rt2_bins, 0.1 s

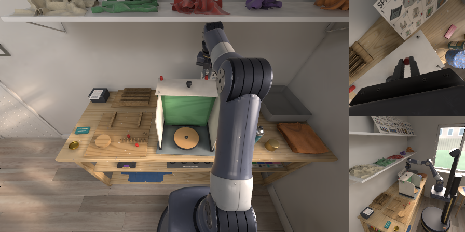R 664 -21 386, 19 -10 -98, -39 -92 2, 17. Base. Head 0 49. Camera 20 154 786, 66 0 -75, 0 -100 0

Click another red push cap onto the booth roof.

0 130 116 126 128 126 121 255 128 128 128 128 128
